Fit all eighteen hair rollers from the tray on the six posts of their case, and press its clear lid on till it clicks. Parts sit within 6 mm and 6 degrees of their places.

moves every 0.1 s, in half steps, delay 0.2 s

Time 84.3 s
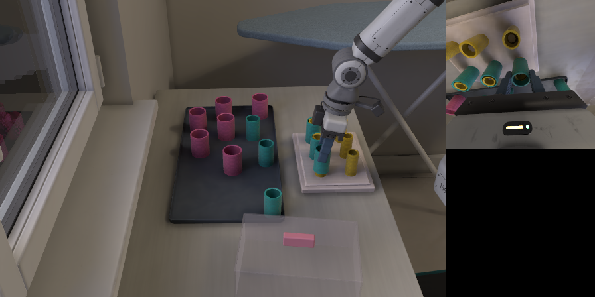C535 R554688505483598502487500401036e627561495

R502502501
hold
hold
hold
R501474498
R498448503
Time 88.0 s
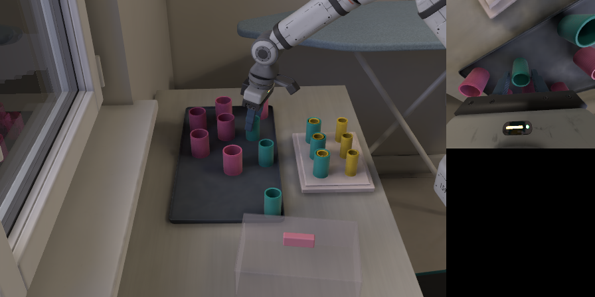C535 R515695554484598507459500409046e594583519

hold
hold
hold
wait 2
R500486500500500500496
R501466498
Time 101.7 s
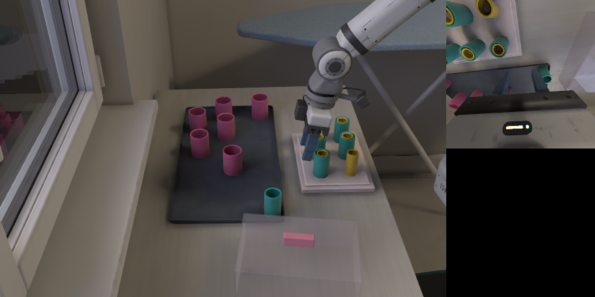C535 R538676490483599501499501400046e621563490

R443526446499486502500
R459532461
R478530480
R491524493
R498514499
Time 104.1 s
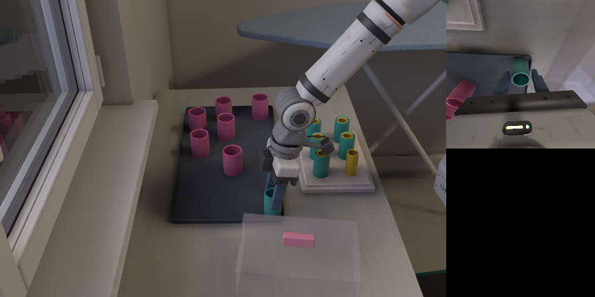C535 R522695475483598498512500401046e600574484

hold
hold
hold
R500498500500500500496
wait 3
R502486501
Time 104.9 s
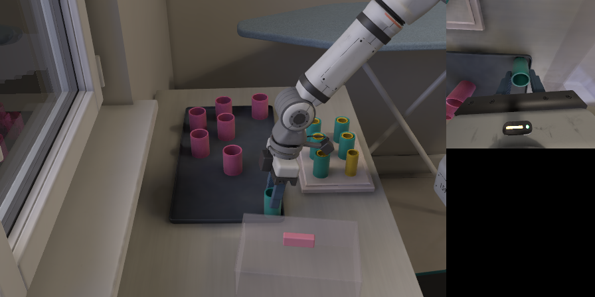C535 R522694475483598498512500401036e600574484

R503468500
R503440500
R502418501
R515408509
R534412519
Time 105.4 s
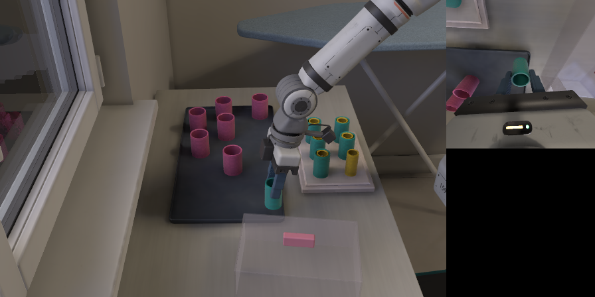C535 R522682475482598498512500401036e607570485

R554430532500510500500
R572452544500522500500
R583474549500526497500
R588490550500526497500
R588500553501528498500
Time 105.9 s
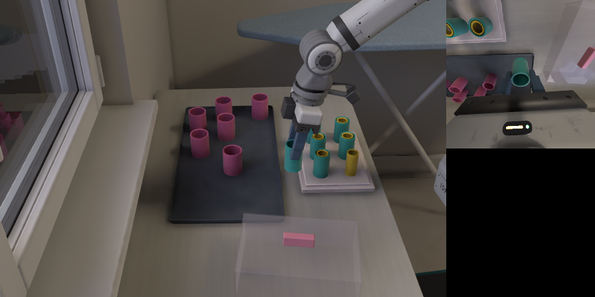C535 R538666484482598500499500400036e628561489

R588500553500528500500
R589500552500528500500
R585502551501526498500
R574504545501520498500
R560506537501514498500
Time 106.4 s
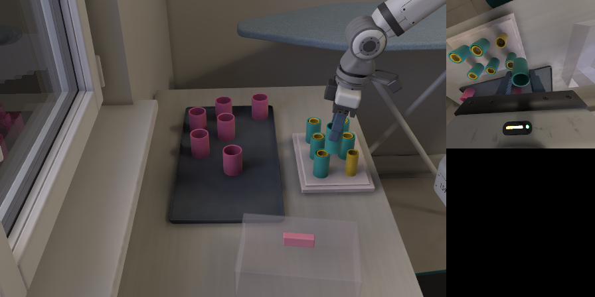C535 R560666497483598504475499403036e645557492

R540506523
R521508512
R506510505
R502508501
R500504500
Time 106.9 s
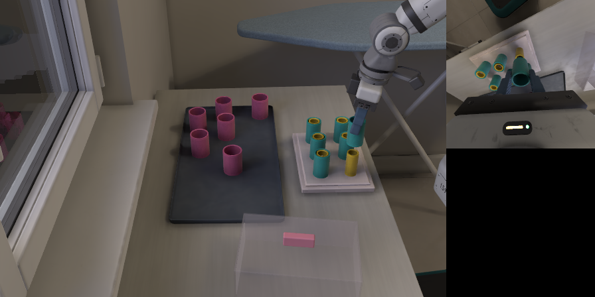C535 R572668504484598506467500405036e657557491

R500502500
hold
hold
hold
R500510500
R500520500
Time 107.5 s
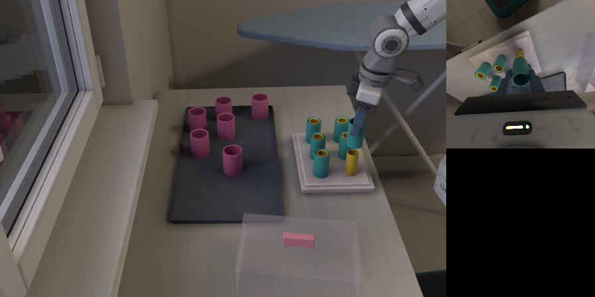C535 R572669505484599506468500405036e656557491

R499524502
R500522500
R500524500
R500530500
R500544500
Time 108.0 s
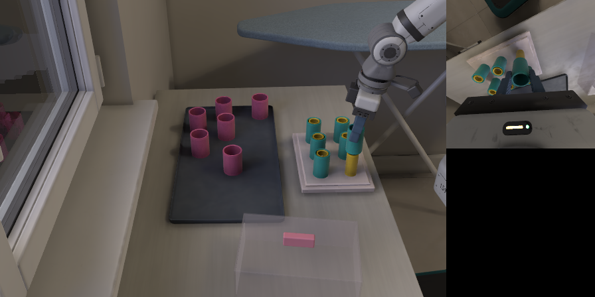C535 R572674505484599506468500405036e651557492

R500554500
R500552500
R500544500
R500530500
R500518500500500500510
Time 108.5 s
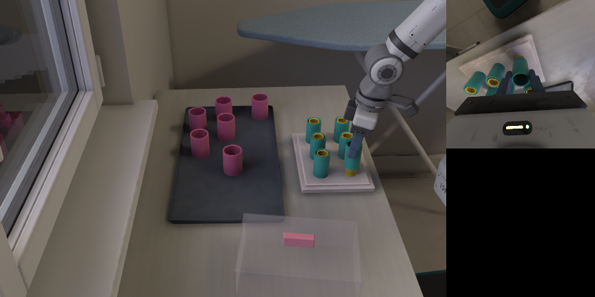C535 R572686505484599506468500405036e642558493

R501508498
R500502500
hold
hold
hold
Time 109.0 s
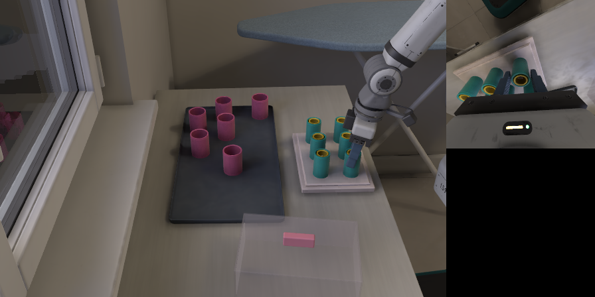C535 R572690505484599506468500405046e637559494

R500472500
R496448502
R476440517
R447446535500502500510
R425466548
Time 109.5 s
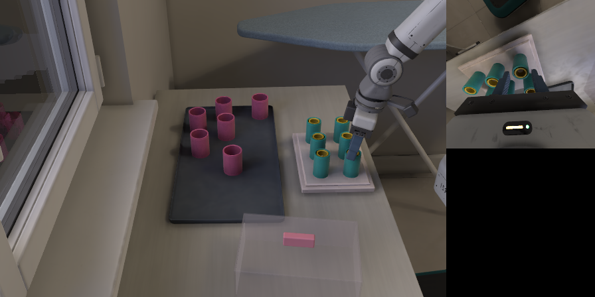C535 R570682506484598506468500405046e643558493

R414486555
R408496560500502500500
R408500560
R408500560
R408500560502502501500
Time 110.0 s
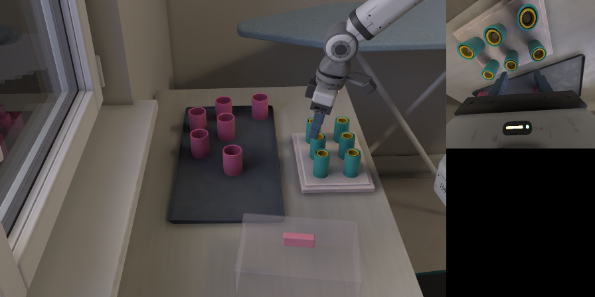C535 R549677519484599505466500406056e631560497

R408500560
R409500558502502501500
R409500558
R409500561
R409500561499502502500
